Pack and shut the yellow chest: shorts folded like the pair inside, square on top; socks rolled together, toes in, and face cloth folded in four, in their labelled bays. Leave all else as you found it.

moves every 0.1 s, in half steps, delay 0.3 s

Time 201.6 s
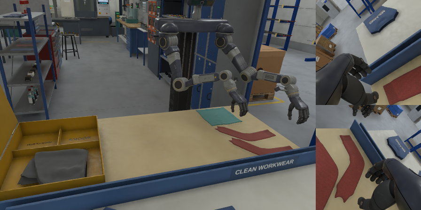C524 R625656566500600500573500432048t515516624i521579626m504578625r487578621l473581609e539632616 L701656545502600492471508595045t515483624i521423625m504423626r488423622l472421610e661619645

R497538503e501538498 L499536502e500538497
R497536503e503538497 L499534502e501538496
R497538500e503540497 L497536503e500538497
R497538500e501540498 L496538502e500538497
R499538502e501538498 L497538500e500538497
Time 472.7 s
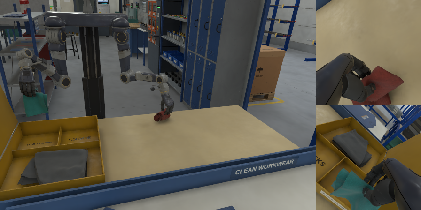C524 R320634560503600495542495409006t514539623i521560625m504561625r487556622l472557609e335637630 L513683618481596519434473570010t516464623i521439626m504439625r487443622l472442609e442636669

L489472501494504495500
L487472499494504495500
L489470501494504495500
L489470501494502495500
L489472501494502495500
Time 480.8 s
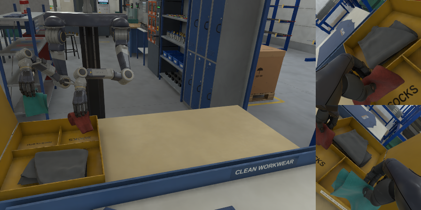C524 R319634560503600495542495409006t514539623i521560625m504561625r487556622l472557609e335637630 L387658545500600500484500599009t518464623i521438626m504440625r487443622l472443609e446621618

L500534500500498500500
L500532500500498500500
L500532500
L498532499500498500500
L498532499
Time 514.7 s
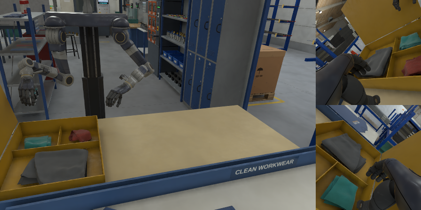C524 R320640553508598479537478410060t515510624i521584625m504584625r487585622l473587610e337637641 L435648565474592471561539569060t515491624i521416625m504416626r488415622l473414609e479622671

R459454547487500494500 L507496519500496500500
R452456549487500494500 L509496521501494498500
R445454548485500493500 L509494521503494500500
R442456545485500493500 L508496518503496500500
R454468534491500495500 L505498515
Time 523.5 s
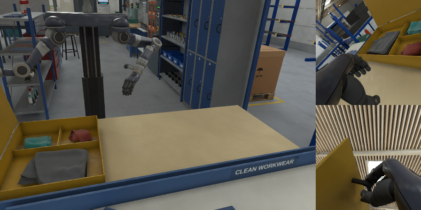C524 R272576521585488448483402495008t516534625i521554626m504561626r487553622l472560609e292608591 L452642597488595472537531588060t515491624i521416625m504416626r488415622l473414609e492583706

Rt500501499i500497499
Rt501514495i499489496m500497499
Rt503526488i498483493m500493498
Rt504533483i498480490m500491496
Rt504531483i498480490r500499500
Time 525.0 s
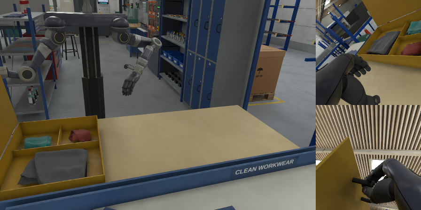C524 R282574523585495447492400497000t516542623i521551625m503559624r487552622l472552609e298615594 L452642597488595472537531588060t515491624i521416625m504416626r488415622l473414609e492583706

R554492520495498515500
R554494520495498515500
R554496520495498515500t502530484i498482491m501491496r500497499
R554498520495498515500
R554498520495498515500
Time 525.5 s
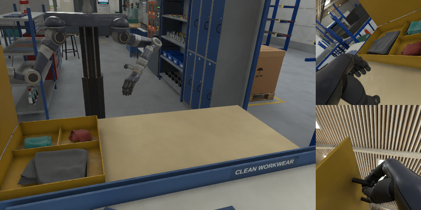C524 R295573527585504447505400501000t516542623i521551625m503559624r487552622l472552609e304621597 L452642597488595472537531588060t515491624i521416625m504416626r488415622l473414609e492583706

R554500520495498515500
R554502520495498515500
R554504520495498515500
R550504519497498513500
R548506518497498513500e513512519
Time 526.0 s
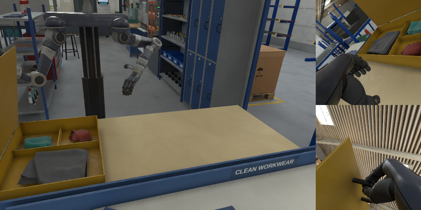C524 R310573532584513447519402505000t515542623i520551625m504559624r487552622l472552609e310625600 L452642597488595472537531588060t515491624i521416625m504416626r488415622l473414609e492583706

R545508518495498512500t502530485
R541508517496498510500
R539508516498498511500
R535508515498500511500
R531508513498500509500
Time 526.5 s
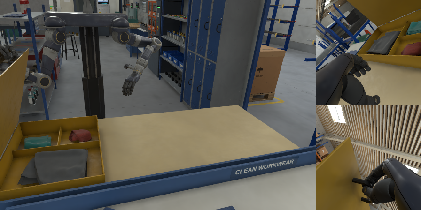C524 R323575536582521447530405509000t515542623i520551625m504559624r487552622l472552609e314629605 L452642597488595472537531588060t515491624i521416625m504416626r488415622l473414609e492583706

R529508512498498509500
R525508511496498507500
R521506510498498506500
R513504509499500504500
hold
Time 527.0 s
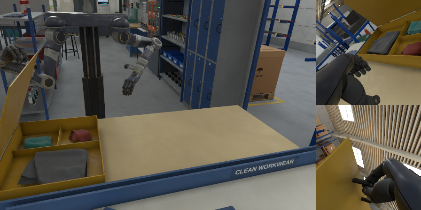C524 R332578538580527446539409512000t515542624i520551625m504559624r487552622l472552609e318631608 L452642597488595472537531588060t515491624i521416625m504416626r488415622l473414609e492583706

R499500504500498500500
Rt501530485i499482492r501496499
hold
R502500504
R508504507499498504500
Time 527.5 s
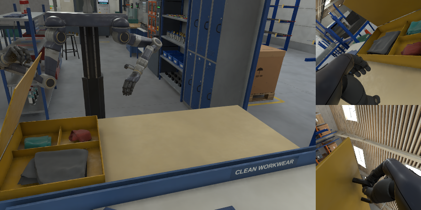C524 R334579539579528446540409512000t515542624i520551625m504559624r487552622l472552609e319631609 L452642597488595472537531588060t515491624i521416625m504416626r488415622l473414609e492583706

R515508510499498507500
R522510511499498507500
R524512513498498509500
R524512513498500509500
R525514514498500509500
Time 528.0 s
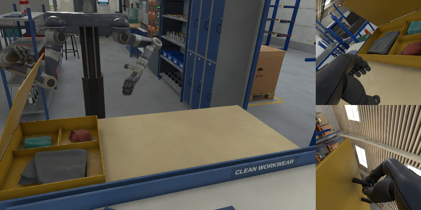C524 R338580540579531446544411513000t515541624i521551625m504559624r487551622l472552609e320632610 L452642597488595472537531588060t515491624i521416625m504416626r488415622l473414609e492583706

R528516514496498510500
R531518516496498510500
R531520516498498511500
R534520516498498511500
R534522516495498512500
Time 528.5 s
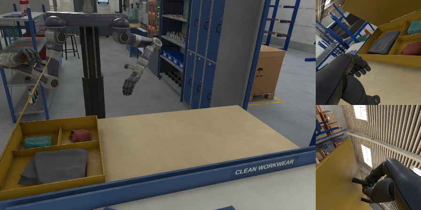C524 R346584543575536445552416516000t515542624i521551626m504559625r487551622l472552609e323634614 L452642597488595472537531588060t515491624i521416625m504416626r488415622l473414609e492583706

R534526516495500512500
R535526517497500513500
R537530519498498514500t500529485r502495498
R535530517495498515500
R535532517495498515500
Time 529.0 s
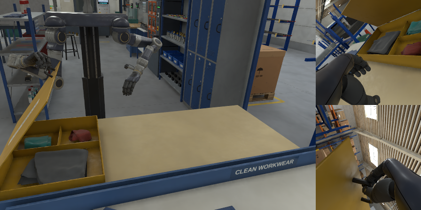C524 R357591546571543444561423518000t515542624i521551626m504559624r487551622l472552609e327636620 L453642597488595472537531588060t515491624i521416625m504416626r488415622l473414609e492583706

R534534519495498515500
R535538520495498515500
R534540519497500516500
R532540518497500516500
R532542518497498516500
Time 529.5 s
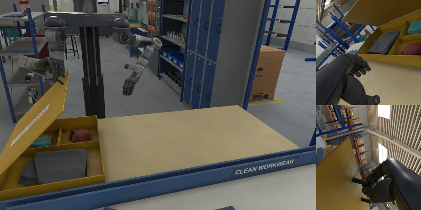C524 R369601550565549442571433522000t515542624i521552626m504559625r487552622l472552609e331637628 L453642597488595472537531588060t515491624i521416625m504416626r488415622l473414609e492583706

R530544518497498516500
R528544516495498515500
R527546518495498515500
R525546517497500516500
R524546515497500516500
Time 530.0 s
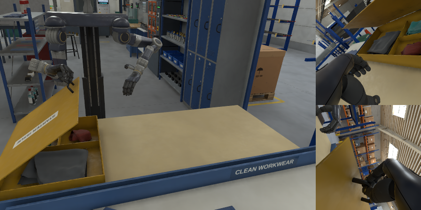C524 R379612553557556439580445525000t515542624i521552626m504559625r487552622l472552609e334637638 L453642597488595472537531588060t515491624i521416625m504416626r488415622l473414609e492583706

R521546516497498516500
R520548517498498514500
R518548516497498513500
R517548514495498515500
R512546513497500516500
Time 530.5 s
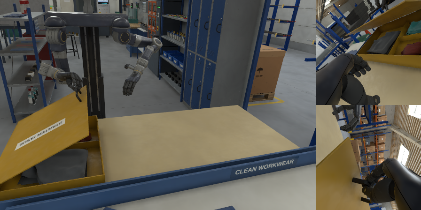C524 R388625555549561437587458526000t515542624i521552626m504559625r487552622l472552609e335636646 L453642597488595472537531588060t515491624i521416625m504416626r488415622l473414609e492583706

R511544515498500514500
R509544514498500511500t499528486r501494497
R508544512498498511500
R505540512498498511500
R504538511498500511500
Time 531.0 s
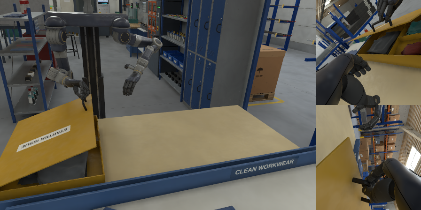C524 R394638557541564434591470528000t515542624i521552626m504559625r487552622l472552609e334635651 L453642597488595472537531588060t515491624i521416625m504416626r488415622l473414609e492583706

R502538510498500511500e504496511
R499536510496500510500e505498510
R499532510496500510500e501498508
R498530509499500510500
R495528509499500507500
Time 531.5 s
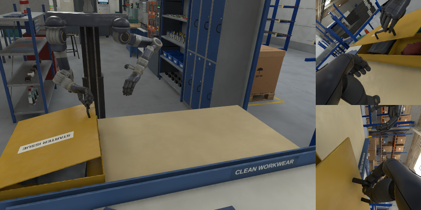C524 R398649558534565433594481529000t515542624i521552626m504560625r487552622l472552609e334634654 L453642597488595472537531588060t515491624i521416625m504416626r488415622l473414609e492583706

R495526509499500507500
R495524509499500507500
R492516509499500504500
hold
hold
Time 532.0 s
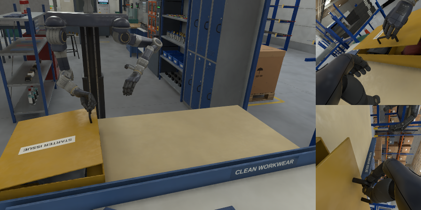C524 R400657559529567431595488529000t515542624i521552626m504560625r487552622l472552609e333634655 L453642597488595472537531588060t515491624i521416625m504416626r488415622l473414609e492583706

R488500508
R486506507500500503500
R485512505500500506500
R486516504500500506500t505531483m501492497r501498500
R488516505499500504500
R489516504499500504500
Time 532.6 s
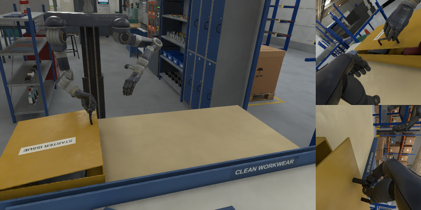C524 R400659559528567431595490529000t515542624i521552626m504560625r487552622l472552609e333634655 L453642597487595472537531588060t515491624i521416625m504416626r488415622l473414609e492583706

R489516504500500506500t503530484i498478490m500490496
R489514504500500506500
R489512504499500504500
R489512504
R489512504500502503500
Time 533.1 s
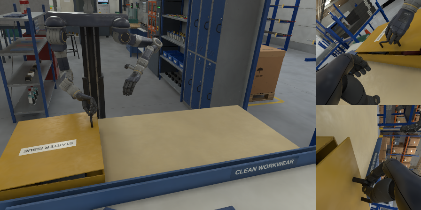C524 R400663559525567430595495530000t516543623i521554626m504561626r487553623l472552609e333634655 L453642597488595472537531588060t515491624i521416625m504416626r488415622l473414609e492583706

R487510502502500504500
R487506502502500504500
R487506502
R487506502500502503500
R487508502t502529484m501490495r501497498
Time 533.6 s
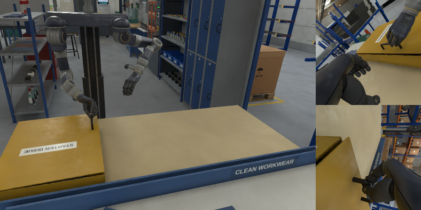C524 R401667559524567430595498530000t516543623i521554626m504561626r487553623l472552609e332634654 L453642597488595472537531588060t515491624i521416625m504416626r488415622l473414609e492583706

R487508502500500503500
hold
hold
hold
R486498504t501528484
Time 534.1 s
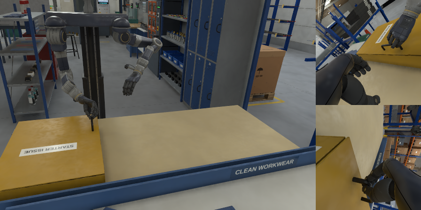C524 R401669559522567429595500530000t516543623i521554626m505561625r487553622l472552609e332634654 L453642597488595472537531588060t515491624i521416625m504416626r488415622l473414609e492583706

R486500504
hold
R486502504
R489502504
R489502504
R489504504
Rt500528485r501496499
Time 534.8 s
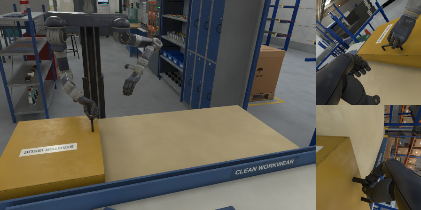C524 R401669559522567429596500529000t516543623i521553626m505561625r487553622l472552609e332634654 L453642597488595472537531588060t515491624i521416625m504416626r488415622l473414609e492583706

R489506504
R489508504
hold
R489510504
R496500502500500500500
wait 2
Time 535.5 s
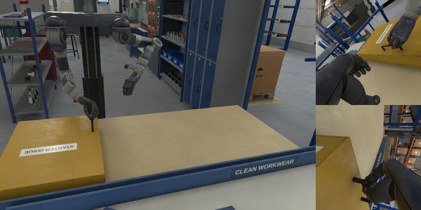C524 R401670559522566428596500529000t516543623i521553626m505560625r487553622l472552609e332634654 L453642598488595472537531588060t515491624i521416625m504416626r488415622l473414609e492583706

hold
hold
hold
R496498502500500500500
hold
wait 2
